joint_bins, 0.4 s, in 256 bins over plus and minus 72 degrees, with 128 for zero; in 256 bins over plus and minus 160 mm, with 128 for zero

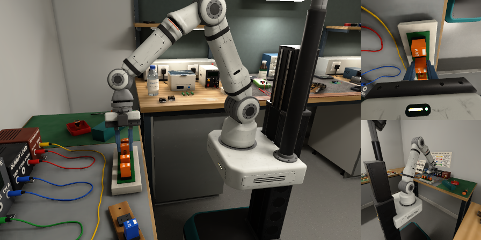R joints -10 21 111 26 48 80, 529 153 72, -1 32 -95, -100 -5 0, 27. Torso joints 425. Base. Camera 478 882 481, -17 -90 -39, -98 17 2

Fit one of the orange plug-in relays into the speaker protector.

128 130 129 129 126 127 0 128 128 128 128
